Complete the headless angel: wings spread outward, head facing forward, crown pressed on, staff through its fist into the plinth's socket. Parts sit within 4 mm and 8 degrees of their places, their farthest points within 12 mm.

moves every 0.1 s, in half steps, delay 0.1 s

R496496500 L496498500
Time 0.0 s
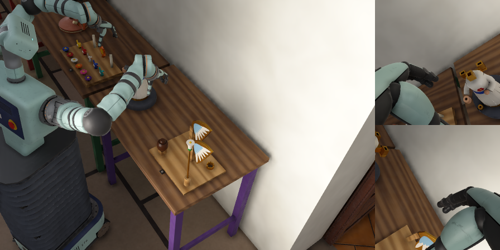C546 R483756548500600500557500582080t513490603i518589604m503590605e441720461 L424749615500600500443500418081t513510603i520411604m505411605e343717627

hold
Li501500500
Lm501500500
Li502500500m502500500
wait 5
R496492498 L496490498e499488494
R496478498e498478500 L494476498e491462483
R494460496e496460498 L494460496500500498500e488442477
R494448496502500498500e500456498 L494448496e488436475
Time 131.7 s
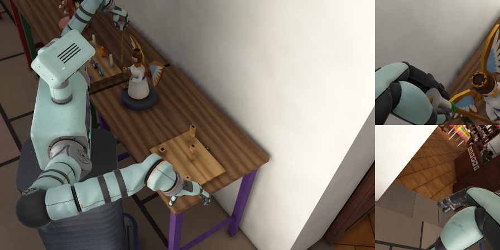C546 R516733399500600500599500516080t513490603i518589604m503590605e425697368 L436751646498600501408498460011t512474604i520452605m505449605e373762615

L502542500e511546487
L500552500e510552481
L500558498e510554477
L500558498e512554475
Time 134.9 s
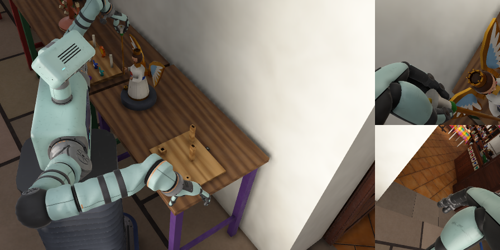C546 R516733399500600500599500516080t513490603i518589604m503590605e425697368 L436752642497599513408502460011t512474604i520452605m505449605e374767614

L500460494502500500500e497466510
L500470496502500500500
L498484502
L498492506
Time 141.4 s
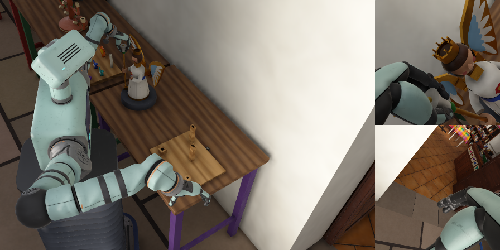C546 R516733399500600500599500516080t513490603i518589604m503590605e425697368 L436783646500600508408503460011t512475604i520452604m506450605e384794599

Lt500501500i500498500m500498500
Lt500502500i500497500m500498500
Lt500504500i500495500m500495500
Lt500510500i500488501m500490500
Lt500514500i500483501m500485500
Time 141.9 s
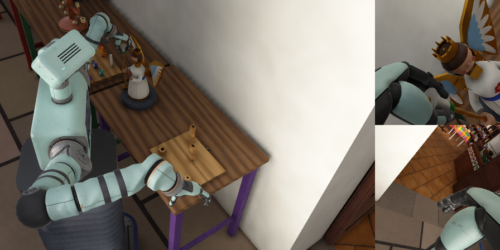C546 R516733399500600500599500516080t513490603i518589604m503590605e425697368 L436783646500600508408503460017t512477604i520449604m506446605e384794598

Lt500516500i500481501m500483500
Lt501511500
hold
hold
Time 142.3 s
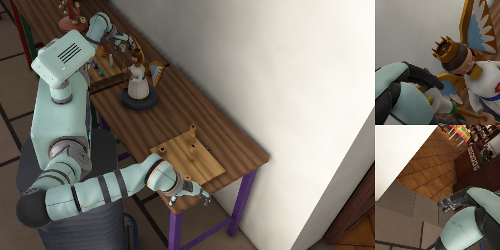C546 R516733399500600500599500516080t513490603i518589604m503590605e425697368 L436783646500600508408503460052t512493605i520429606m506429605e384794598

Lt500501500
hold
L500496498
hold
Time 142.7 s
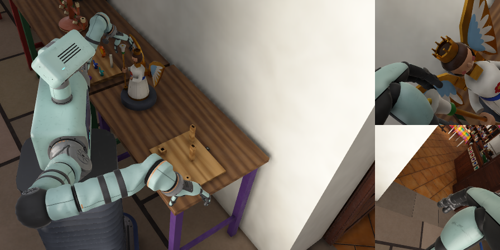C546 R516733399500600500599500516080t513490603i518589604m503590605e425697368 L436783646500600508408503460056t513495604i520427606m506427605e384794598

L500494500
hold
L500492500
L500488500
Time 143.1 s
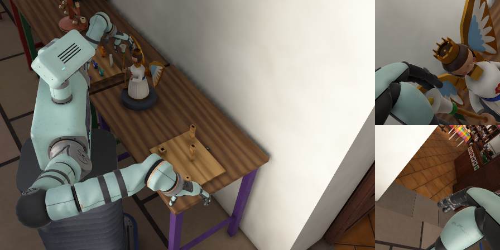C546 R516733399500600500599500516080t513490603i518589604m503590605e425697368 L436783646500600508408503460056t513495604i520427606m506427605e384794599

L498484500
L498482498
L500478498
L500476500
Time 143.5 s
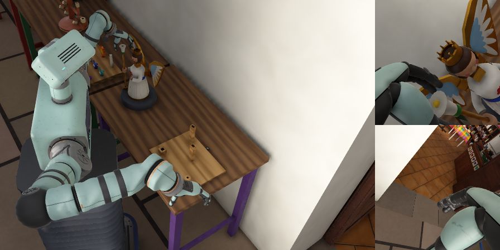C546 R516733399500600500599500516080t513490603i518589604m503590605e425697368 L436780646500600508408503460056t513495604i520427606m506427605e382791601

L500468500
L500458498e490468523
L493442487e476454526
L482428470e454438524
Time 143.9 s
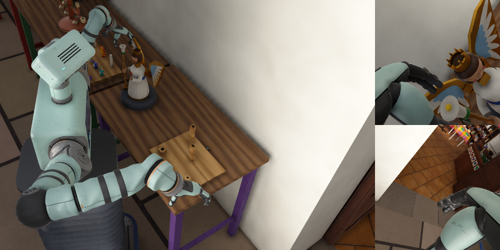C546 R516733399500600500599500516080t513490603i518589604m503590605e425697368 L436773646500600508408503460056t513495604i520427606m506427605e380786605

L468434449e439444509
L457450432e432458492
L461466439
L472478455
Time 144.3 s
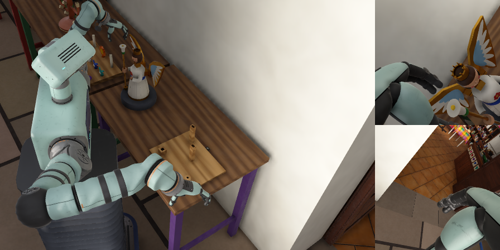C546 R516733399500600500599500516080t513490603i518589604m503590605e425697368 L430760636500600508409503460056t513495604i520427606m506426605e367774607

L486488475
hold
hold
hold
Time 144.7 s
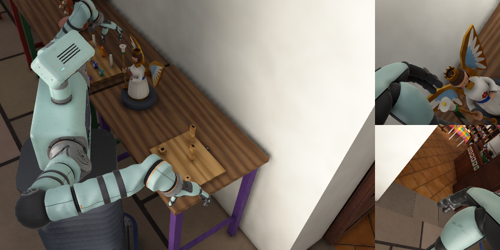C546 R515733399500600500599500516080t513490603i518589604m503590605e425697368 L426758629500600508408503460056t513495604i520427606m506426605e361771605

hold
hold
hold
hold
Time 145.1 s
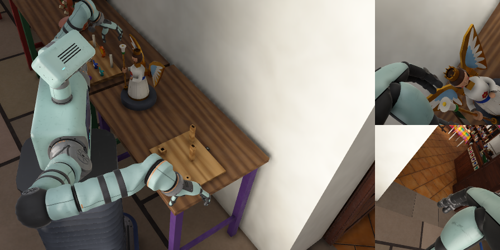C546 R516733399500600500599500516080t513490603i518589604m503590605e425697368 L426758630500600508408503460056t513495604i520427606m506426605e361771605

hold
hold
hold
hold
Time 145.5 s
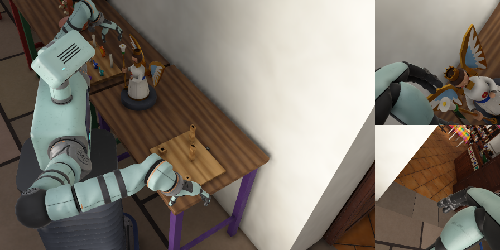C546 R516733399500600500599500516080t513490603i518589604m503590605e425697368 L426758630500600508408503460056t513495604i520427606m506426605e361771605

hold
hold
hold
hold
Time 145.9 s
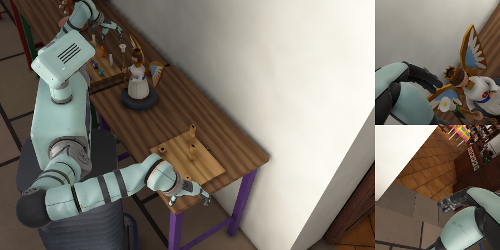C546 R516733399500600500599500516080t513490603i518589604m503590605e425697368 L426758630500600508408503460056t513495604i520427606m506426605e361771605

done
